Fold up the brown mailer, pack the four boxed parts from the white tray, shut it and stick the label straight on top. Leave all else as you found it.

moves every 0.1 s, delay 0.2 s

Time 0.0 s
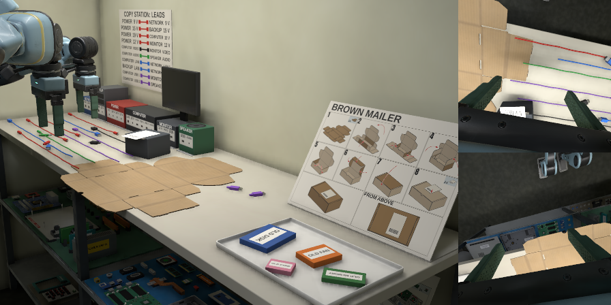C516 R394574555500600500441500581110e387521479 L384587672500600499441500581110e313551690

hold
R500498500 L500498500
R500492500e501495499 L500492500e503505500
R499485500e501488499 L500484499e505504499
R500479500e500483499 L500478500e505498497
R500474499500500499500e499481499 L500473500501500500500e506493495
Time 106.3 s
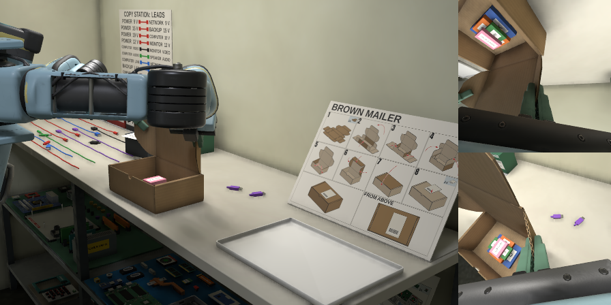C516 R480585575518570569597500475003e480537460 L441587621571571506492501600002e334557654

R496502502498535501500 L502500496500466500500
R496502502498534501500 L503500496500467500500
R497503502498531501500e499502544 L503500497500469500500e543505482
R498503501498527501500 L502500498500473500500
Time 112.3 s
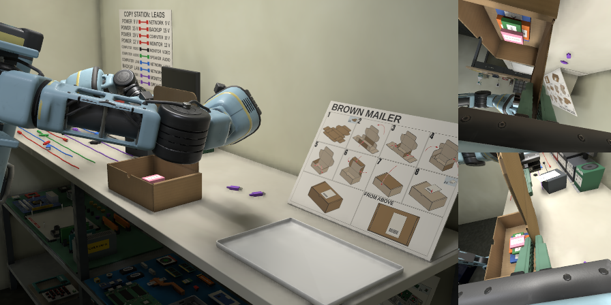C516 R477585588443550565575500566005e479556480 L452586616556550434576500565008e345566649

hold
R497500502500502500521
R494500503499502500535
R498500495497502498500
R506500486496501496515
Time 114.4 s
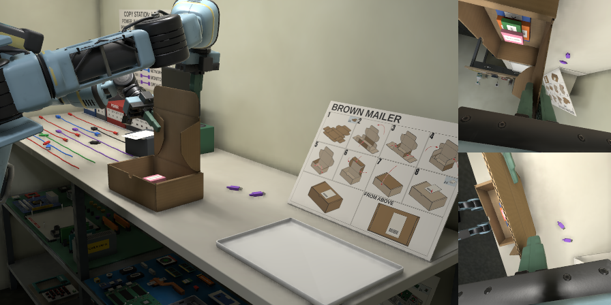C516 R472560605498600502576501565000e459516528 L452586616557550435576500566008e345566649

hold
hold
hold
hold
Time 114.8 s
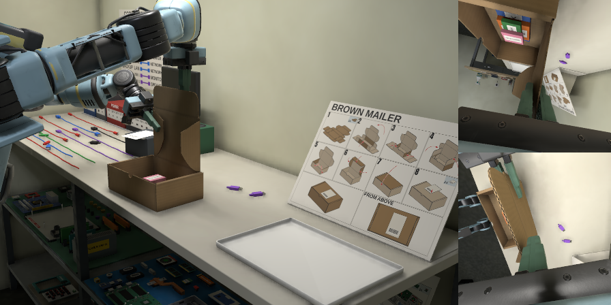C516 R471559606500600500577501564000e456515532 L452586616557550435576500565008e345566649

R500500501
R500500501
hold
hold
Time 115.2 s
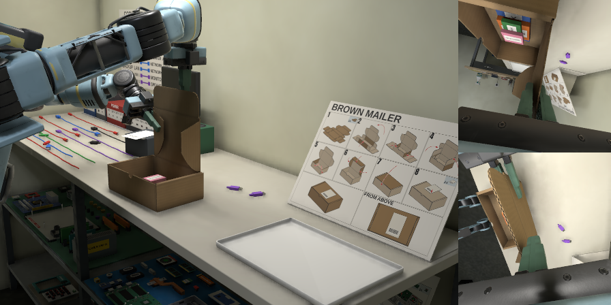C516 R470559607499600500576501564000e456515532 L452586616557550435576500566008e345566649

hold
R498500498500497500500
R496500495500496500514
R495500493500497500511
R493501492500499500532
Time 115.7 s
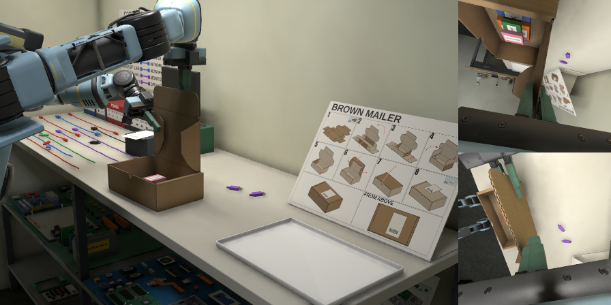C516 R470559606500600500574500567000e457515531 L452586616557550435576500566008e345566649

R492504493
R493507493500500500532e507497492
R493513494
R493518494499500500509
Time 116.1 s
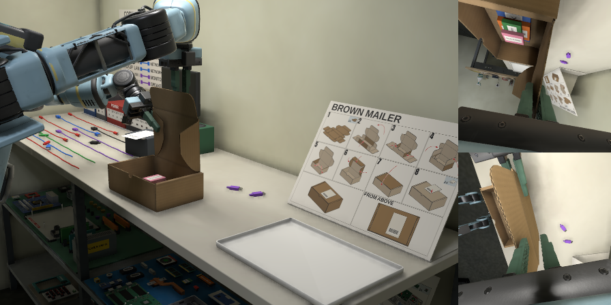C516 R467560603500600500574500567036e460514526 L452586616556550434576499564008e345566649

R495524496
R497526498500500500493
R499525499
R500520499500500500489
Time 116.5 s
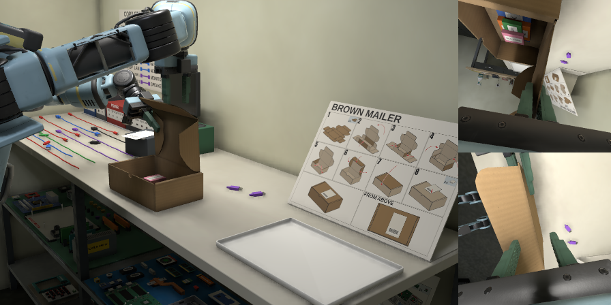C516 R464567601500600499574501568053e463517524 L452586616557550434576499565008e345566649

R500516499
R500513500 L498500499500501500517
R500509499498500501500 L496502502499499501500
R499506499496500504504 L492505505500497501529
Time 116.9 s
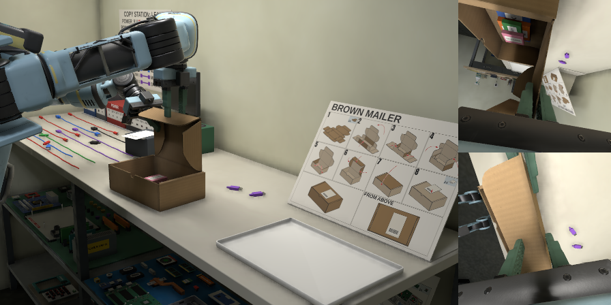C516 R464574600499600499574501568038e464520523 L452586616557550435575499566010e344566649

R499505499494500505500 L487507509502497502500
R499505499495500505500 L484508512504499504504
R499504499497500503500 L482505517506500506500
R499503499 L481501521508500508487e489482508
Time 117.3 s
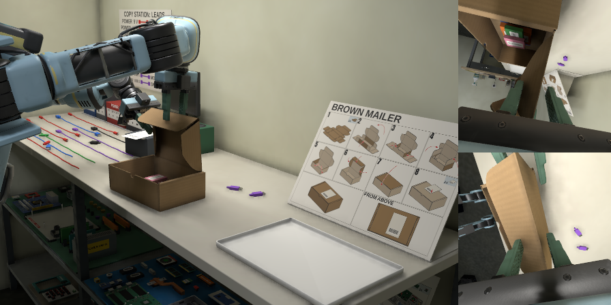C516 R463575600493600493573510567042e462522527 L448588619558553438573500568043e339565651

R493506494501500499500 L476497526510500510500e487477509
R487511487502500497504 L470493529512499510500e483476509
R482516483505500494500 L469494522515495508500
R481518482508500491500 L472496513519491505500
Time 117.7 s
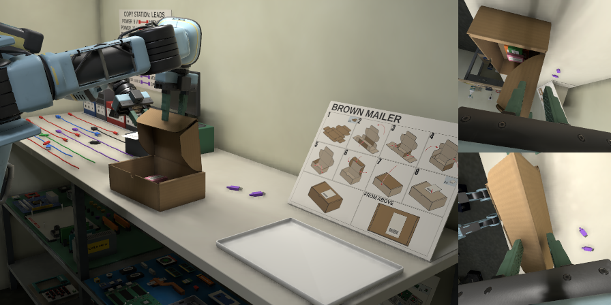C516 R461576598492599492573511567042e465522523 L439588629551567446573500568030e333557654

R481522482511500488500 L473497507522490503500
R484524484512500487500 L476496507521490502500
R488522488511500488500 L485498505513494501500
R493518492510501490500
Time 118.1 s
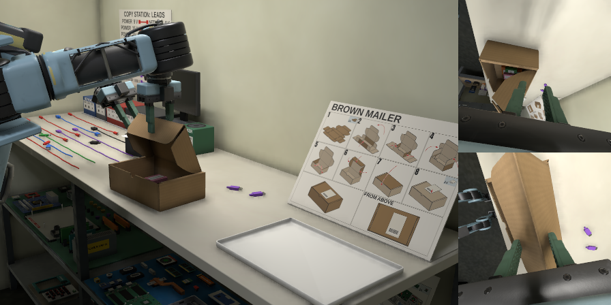C516 R453584590506600505573492568047e471520513 L426586635552582474564483575030e321549657

R495515494510501490500
R495515495510500490500 L501500500
R494518494512500487500 L500499499500500500500
R494522493513501485503
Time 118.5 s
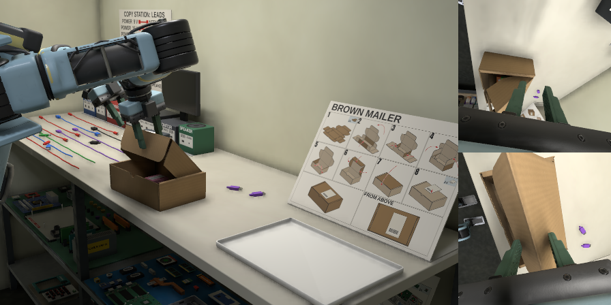C516 R448591586524595522569468564047e472519509 L424585636552584482562478575030e320549657

R494522494513500486500
R496519496511500489500e497510509
R497512498507500494500e498506506
hold
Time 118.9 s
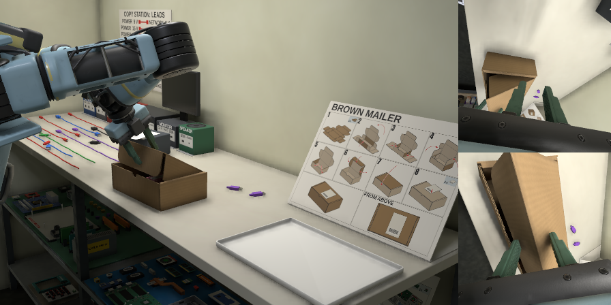C516 R446598584540584537561445557051e472523512 L424585636552583482562478575030e320549657

R500501500500500499500
hold
hold
hold
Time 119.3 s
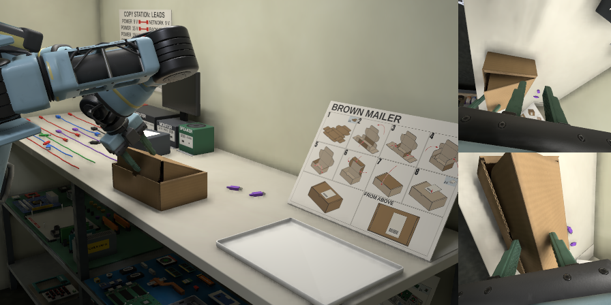C516 R445600583544581540559441555051e471523513 L424585636552583482562478575030e320549657

hold
hold
L500501500
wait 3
R499501498496500505504
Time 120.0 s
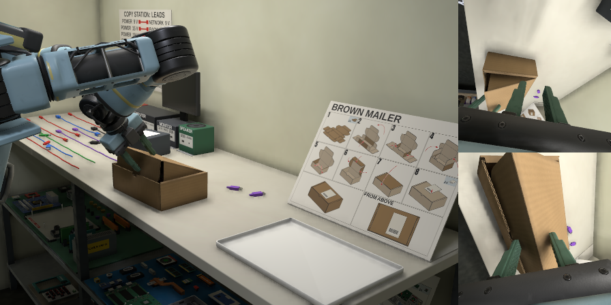C516 R445600583544581540559441555051e472523513 L424585635552583482562478575030e320549657

R497501497491500509510
R496501496490500511500
R495501496490500511509
R492505493488500513500
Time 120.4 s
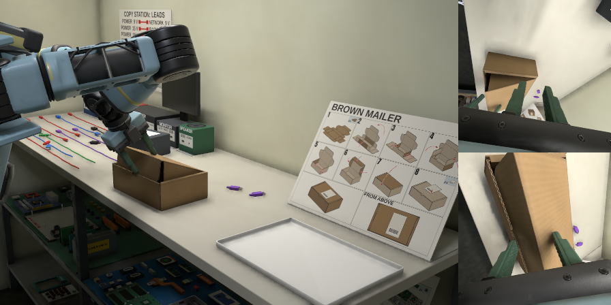C516 R444600582535588532565453560061e472523511 L424585636552583482562478575030e320549657

R491509492487500514500
R492514493489500511500
R495515495492500508500
R497515497493500507500
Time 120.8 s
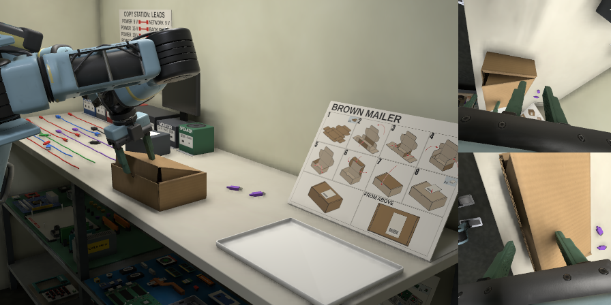C516 R441605580517597515572477566070e473525511 L424586636552584482562478575030e320549657

R499513498494500507500e500508503
R499508499496500505500
hold
hold
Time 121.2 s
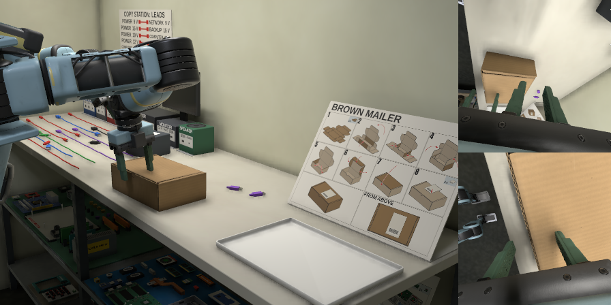C516 R440609579509599508573488567070e473529512 L424586636552584482562478575030e320549657

hold
hold
hold
R501500500
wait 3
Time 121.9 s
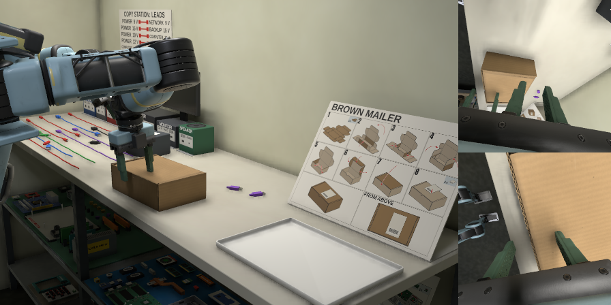C516 R440609579509599508573488567070e473529512 L424585636552583482562478575030e320549657

R502482499 L499502497509501495500
R505465496501500499487 L498504495517501489500
R515465488506501494500 L497504493521502486500
R528477479510503488476 L497504492521502485500
R538484473513504484500 L498502492520502485500
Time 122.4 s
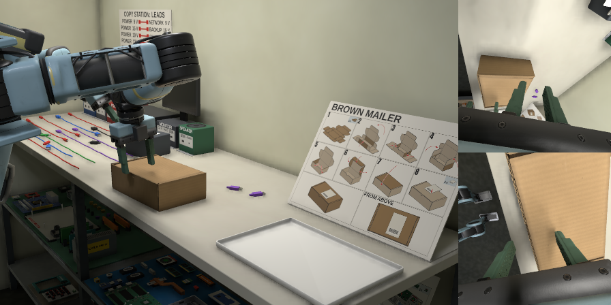C516 R444598576513599512573483566057e474522506 L423587634563578497559455567030e315550657

R542486469514504483487e511487451 L498502493520502486500
R543486468515503483500e509492447 L497502493521502486500
R539486470514503484500 L497501492521502485500
R524492481508502490500 L497501492521502485500
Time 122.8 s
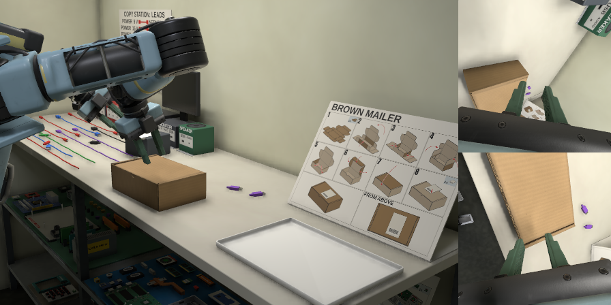C516 R458592565534590527569457557030e479517485 L422588631577563514549429551030e309555655

L497501493519501487500e493517494
L498500496512500491500e497510497
R500501501 L499499499e499504499
hold
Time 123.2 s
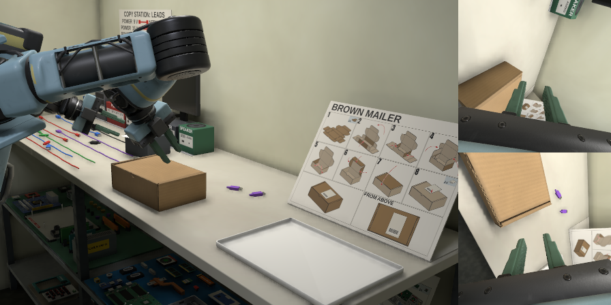C516 R466589558545582536564443551030e479518477 L420588627588540526533410527030e306562653

hold
hold
hold
hold
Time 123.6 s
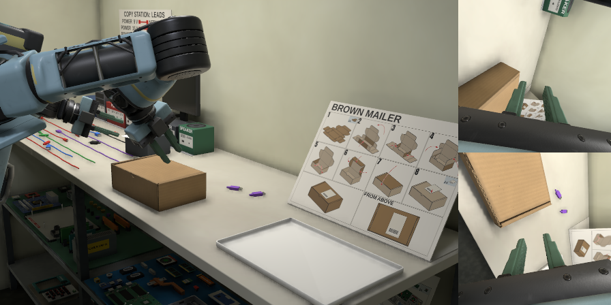C516 R466589559545582535565443551030e479518477 L420588627588538527532409526030e306562653

L500500501
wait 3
B498498502
B493491507
B486482514
B480475519
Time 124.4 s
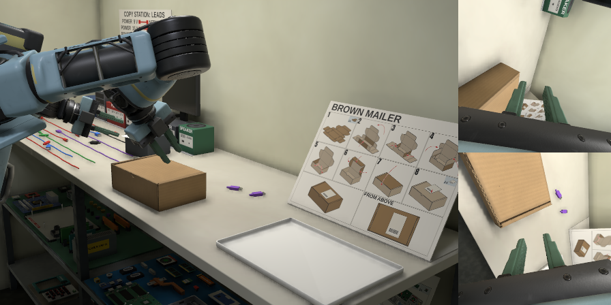C516 R466589559545582535564443552030e480518476 L420588628588538527532409526030e305562651

B477473521
B478474520
B483479516
B490488510
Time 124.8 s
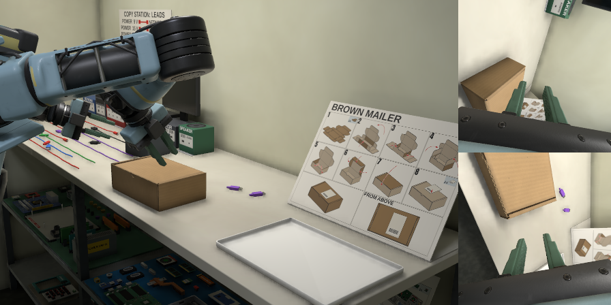C516 R463589550542582538561443555030e482518470 L413588615586538533530409527030e297562633

hold
hold
hold
hold
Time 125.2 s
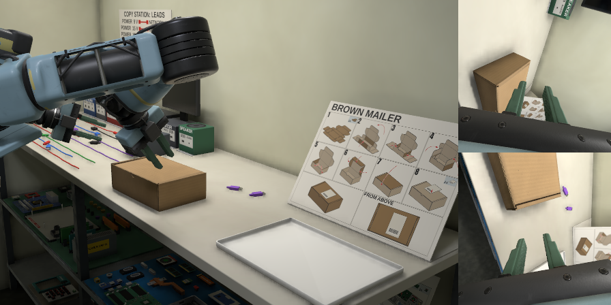C516 R463589548542582539560443556030e483518468 L411588613586538534529409528030e295562628

hold
hold
hold
hold
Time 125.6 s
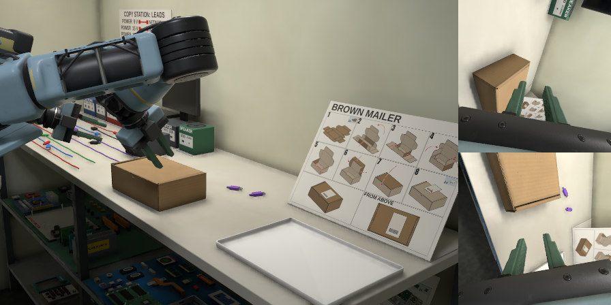C516 R463589548542582539560443556030e483518468 L411588613586538534529409528030e295562629

hold
hold
L498505522501498499500
L495511544503497498500
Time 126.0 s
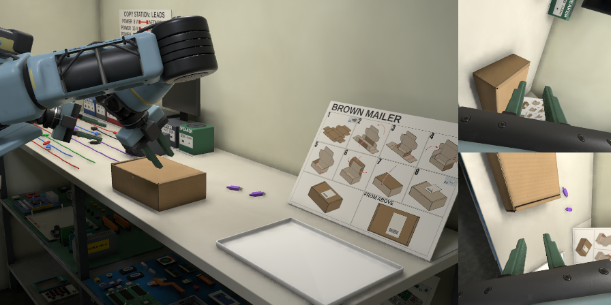C516 R463589548542582539560443556030e483518468 L411588613586538534529409528030e295562629

L493513553503497497500
L493512552503497497500
L494512551503496497500
L494513552504496497500
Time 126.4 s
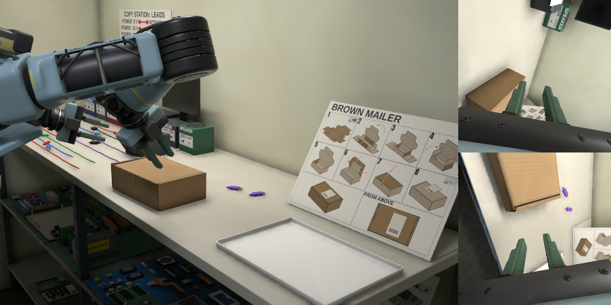C516 R463589548542582539560443556030e483518468 L409593634586533540525407526030e288560627

L494513552504496498500
L493512552503496498500
L494512552503496497500e504505500
L494512548503497497500e506509499
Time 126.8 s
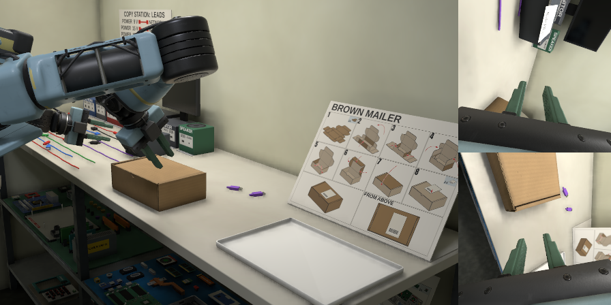C516 R463589548542582539560443556030e483518468 L408598653584529545520405522030e287562626

L496508529
hold
L500499500500499500500
hold
